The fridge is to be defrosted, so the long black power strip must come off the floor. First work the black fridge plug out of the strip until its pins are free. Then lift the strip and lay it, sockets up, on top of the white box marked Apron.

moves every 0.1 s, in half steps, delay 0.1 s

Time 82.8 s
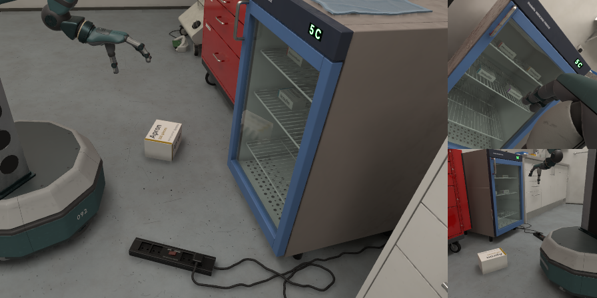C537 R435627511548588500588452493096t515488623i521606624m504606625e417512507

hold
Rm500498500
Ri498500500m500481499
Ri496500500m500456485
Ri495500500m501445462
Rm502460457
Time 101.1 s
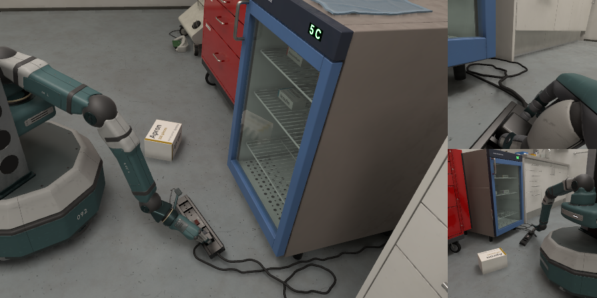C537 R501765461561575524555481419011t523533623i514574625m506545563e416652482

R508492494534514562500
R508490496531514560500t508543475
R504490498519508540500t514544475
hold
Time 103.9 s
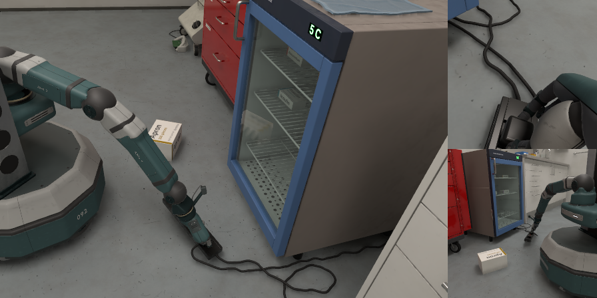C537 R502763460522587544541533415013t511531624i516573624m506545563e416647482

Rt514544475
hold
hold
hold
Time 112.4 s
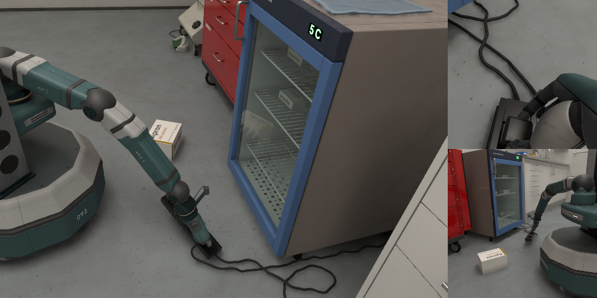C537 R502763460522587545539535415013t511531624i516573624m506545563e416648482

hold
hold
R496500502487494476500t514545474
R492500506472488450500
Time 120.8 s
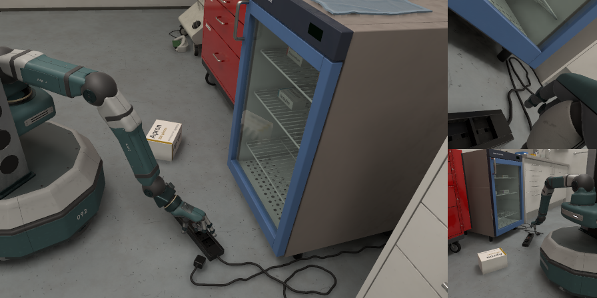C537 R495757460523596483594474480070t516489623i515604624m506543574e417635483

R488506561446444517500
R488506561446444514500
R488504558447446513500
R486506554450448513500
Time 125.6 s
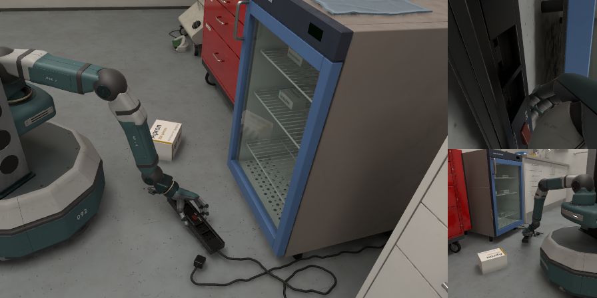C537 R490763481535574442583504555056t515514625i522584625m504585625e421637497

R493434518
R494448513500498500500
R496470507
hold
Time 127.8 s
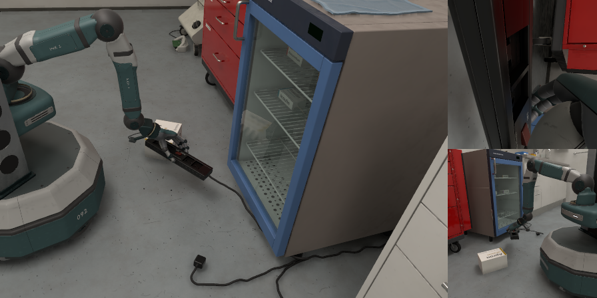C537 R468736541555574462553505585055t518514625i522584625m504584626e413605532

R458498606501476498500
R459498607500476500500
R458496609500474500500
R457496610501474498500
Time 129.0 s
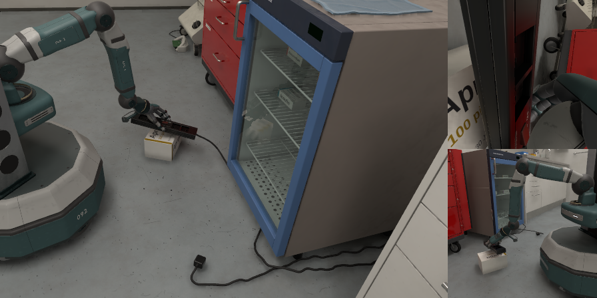C537 R447741600567574490510505599055t519514625i522584625m506584626e398612564

R483520533
R486506520503494500500
hold
hold
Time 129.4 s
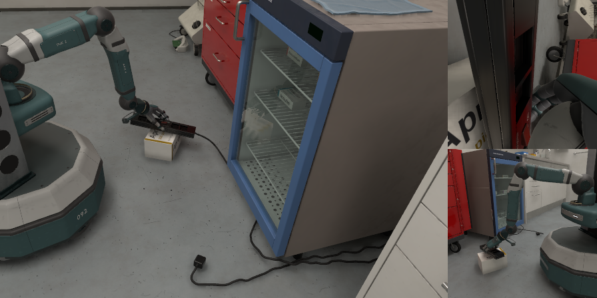C537 R445745606567574492507505600055t516513624i522583625m505584626e397616568

hold
hold
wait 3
R495500506
R495506506
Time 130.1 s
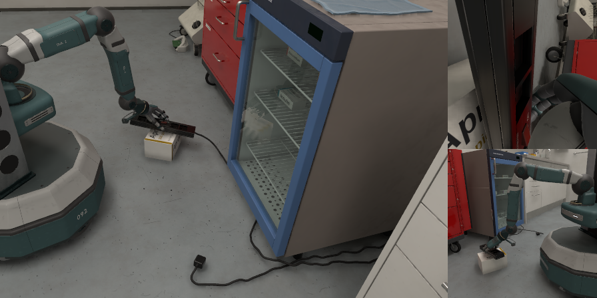C537 R445745606567574492506504600055t516513624i522583625m505584626e397616568

R495508506
R494508508
R492508506
R493508505
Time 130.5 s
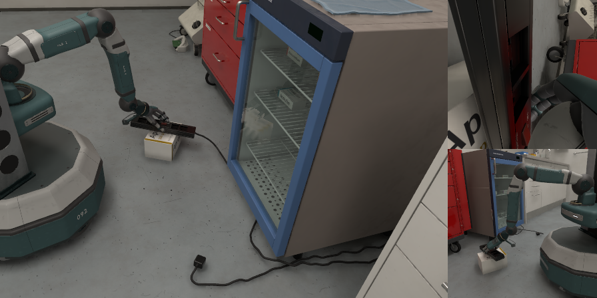C537 R445747606567574492507504600055t516513624i522583625m505584626e397618568

R495508506
R494510508
R492510506
R493512505
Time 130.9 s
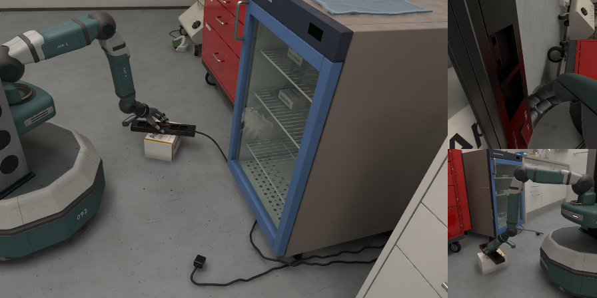C537 R445749606567574493506504600055t516513624i521583625m505583626e397620568

R500498500500498500500
hold
hold
hold
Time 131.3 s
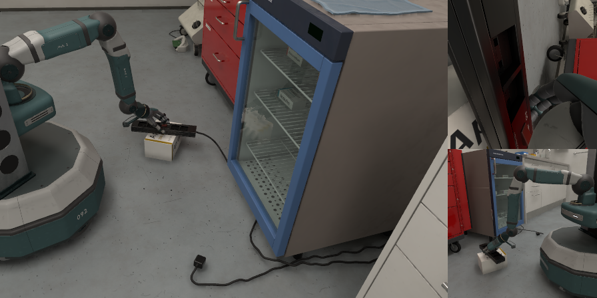C537 R446749606568573493507503600055t515513624i521583625m505584625e398621568

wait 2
R496502505499500502500t501533493i499479497m500488498
Rt500506500i500496500m500498500
R493502505500498500500t500498500i500502500m500502500
R493500505t500497499i500504500m501504500
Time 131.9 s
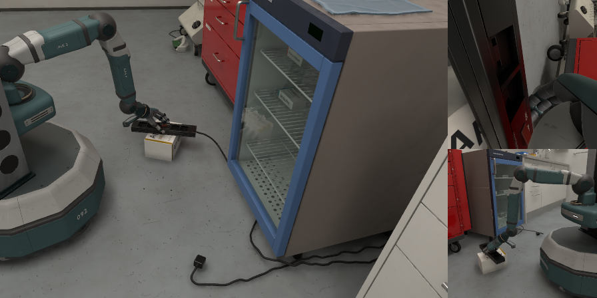C537 R446749606567574492507504600056t515512624i521583626m505584625e398621568

Rt500491499i500508500m500508500
R499494502t500479499i500520499m500519500
R499474502t500480499i500520497m499518499
R499450502t500489499m499509499
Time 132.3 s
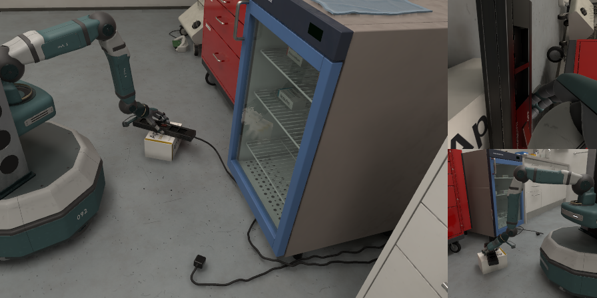C537 R445749606568573493507504600079t515501624i521596626m505594626e397620568

R495434496t500499500i500499500
R489428488i500498501m500498500
R478422479
R469420471i500501500
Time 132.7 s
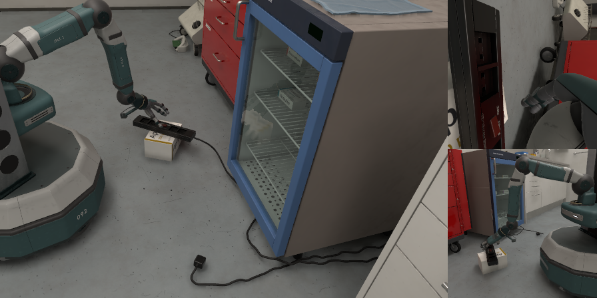C537 R444738606568573493506503600096t515490623i521602625m504603625e395607566

R469430471
R474446475
R486470486
hold
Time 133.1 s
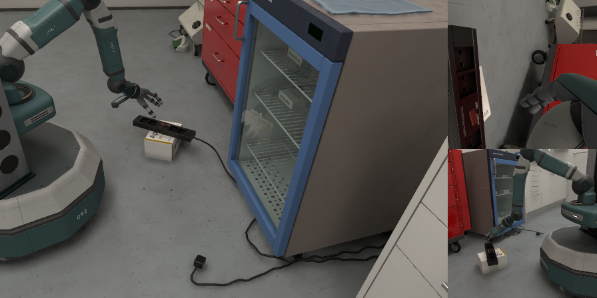C537 R437720600568573493506503600096t515491624i521601626m504602625e389592561

hold
hold
R501500498
hold
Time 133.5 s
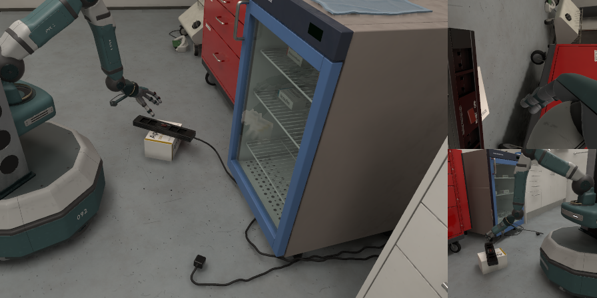C537 R437719599567573493506503600096t515491624i521601626m504602625e388591560

hold
hold
hold
hold
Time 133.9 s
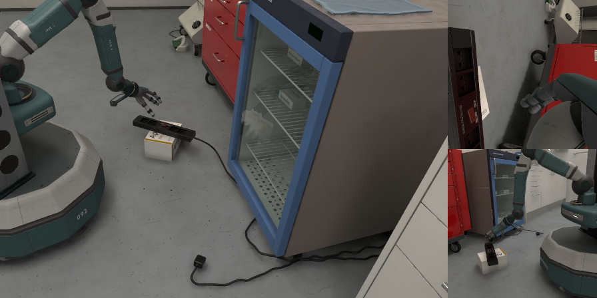C537 R437719599568573493506504600096t515491624i521601626m504602625e388591560

done
